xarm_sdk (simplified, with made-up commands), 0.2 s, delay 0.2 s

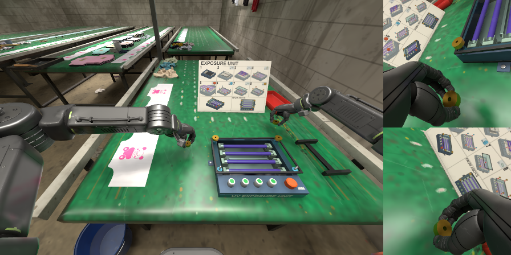R 624 -415 74, 0 0 -100, 87 50 0, 20, tips 13 21 104, 20 53 105, 6 54 105, -8 33 50, -18 33 45. L 482 18 76, 0 0 -100, -76 64 0, 20, tips 13 -24 104, 20 -57 105, 5 -55 105, -8 -33 50, -18 -33 46. Base. Head 0 42. Camera 138 -1 475, 74 0 -67, 0 -100 0
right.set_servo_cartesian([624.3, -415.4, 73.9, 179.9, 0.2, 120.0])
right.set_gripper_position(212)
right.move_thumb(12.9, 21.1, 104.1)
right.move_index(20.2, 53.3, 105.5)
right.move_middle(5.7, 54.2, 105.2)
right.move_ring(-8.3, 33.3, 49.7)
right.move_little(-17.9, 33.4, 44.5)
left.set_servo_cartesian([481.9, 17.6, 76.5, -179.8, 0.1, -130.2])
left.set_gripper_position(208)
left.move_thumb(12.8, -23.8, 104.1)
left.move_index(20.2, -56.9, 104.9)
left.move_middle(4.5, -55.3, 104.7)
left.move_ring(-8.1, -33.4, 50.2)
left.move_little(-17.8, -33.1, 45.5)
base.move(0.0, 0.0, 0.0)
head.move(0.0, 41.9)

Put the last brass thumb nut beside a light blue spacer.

right.set_servo_cartesian([541.3, -400.9, 124.3, 179.9, -0.3, 123.1])
right.set_gripper_position(59)
right.move_thumb(13.8, 35.7, 100.2)
right.move_index(18.9, 46.3, 103.3)
right.move_middle(5.2, 47.6, 102.4)
right.move_ring(-8.3, 33.9, 48.6)
right.move_little(-17.9, 34.4, 43.7)
left.set_servo_cartesian([421.7, -52.8, 123.2, -180.0, 0.1, -130.2])
left.set_gripper_position(51)
left.move_thumb(14.8, -36.8, 100.1)
left.move_index(19.3, -50.6, 103.2)
left.move_middle(4.6, -49.3, 102.7)
left.move_ring(-8.1, -34.4, 47.9)
left.move_little(-17.6, -33.6, 44.0)
base.move(0.0, 0.2, 0.0)
head.move(-0.1, 41.9)
